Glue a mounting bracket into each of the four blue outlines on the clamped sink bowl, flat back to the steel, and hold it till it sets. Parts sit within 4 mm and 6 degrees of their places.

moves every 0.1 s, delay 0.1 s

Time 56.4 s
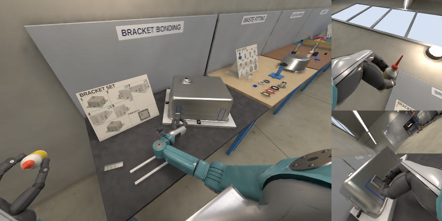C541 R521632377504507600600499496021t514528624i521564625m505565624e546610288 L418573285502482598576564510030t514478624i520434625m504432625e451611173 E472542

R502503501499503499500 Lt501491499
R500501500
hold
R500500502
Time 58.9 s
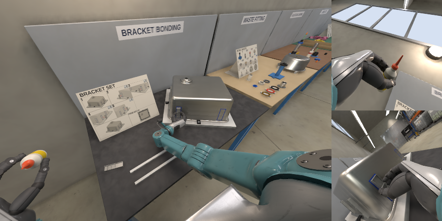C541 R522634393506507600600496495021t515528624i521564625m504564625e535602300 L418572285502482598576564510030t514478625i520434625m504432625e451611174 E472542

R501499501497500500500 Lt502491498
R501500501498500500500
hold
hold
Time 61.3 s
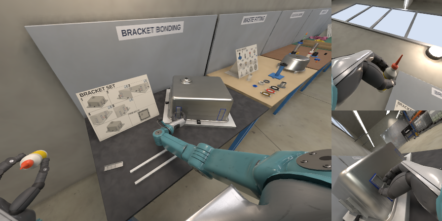C541 R522634393506511599600496494021t515528624i521564625m504564625e536602300 L418572286502482598576564510030t515478624i520433625m504432625e451611174 E472542

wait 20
Lt501491498
hold
hold
hold
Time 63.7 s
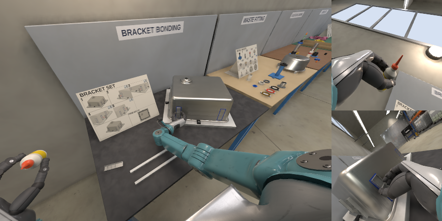C541 R522634393506511599600496494021t515528624i521564625m504564625e536602300 L418572286502482598576564510030t515478624i520433625m504432625e451611174 E472542

hold
hold
hold
hold
hold
hold
hold
hold
hold
hold
hold
Ri500494499
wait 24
Lt502491499i501505499
hold
hold
hold
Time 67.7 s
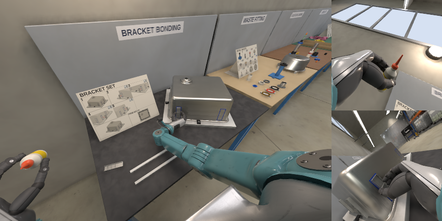C541 R522634393506511599600496494021t515528624i521564625m504564625e535602300 L418572286502482598576564510030t516478625i521433625m504432625e451611174 E472542

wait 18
Lt500491498
hold
hold
Rt499513497
hold
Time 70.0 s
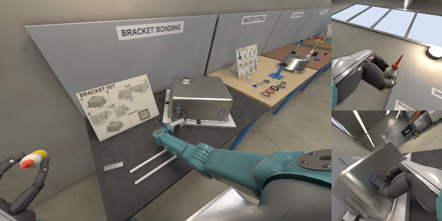C541 R522634393506511599600496494021t515528624i521564625m504564625e535602300 L418572286502482598576564510030t515478624i521433625m504432625e451611174 E472542

hold
hold
hold
hold
R500500503
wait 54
R500500500
R500499497
Rt501513497
R500500498
hold
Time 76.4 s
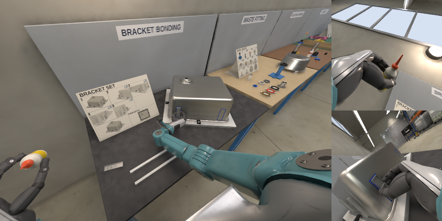C541 R522633392506511599600496495021t515528625i521565625m504564625e537603299 L418572285502482598576564510030t515478624i521433625m504432625e451611174 E472542

hold
hold
Rt501508497i499495498
R500500501t500503499i500497499m500499500
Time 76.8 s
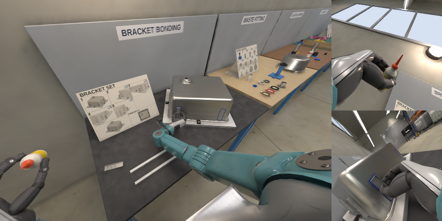C541 R522633392506511599600496495012t515534623i521561625m504562624e537603298 L418572286502482598576564510030t515478624i521433625m504432625e451611174 E472542

Rt501504499i500497500
Rt501505499i500497500m500498500 Lt499491498i499505498
Rt501507498i500497499
Ri500497499
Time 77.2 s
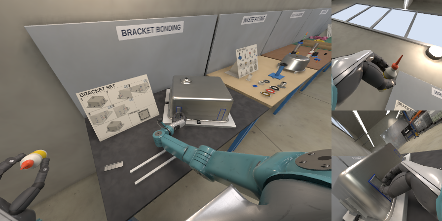C541 R522634392506511599600496494012t516534623i521559624m504562624e537603298 L418572285502482598576564510030t515478624i521434625m504432625e451611174 E472542

Rt500504499i500500499m500501500
Rt500495501i500507501m500506501
Rt500488501i500512501m500510501
Rt499485501i500513502m500510501
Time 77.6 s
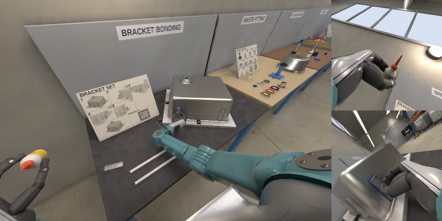C541 R522634392506511599600496495021t516531624i521566625m504567625e537603298 L418572285502482598576564510030t514478624i521434625m504432625e451611174 E472542

R500500501t499487500
Rt500495500i500503500
hold
hold
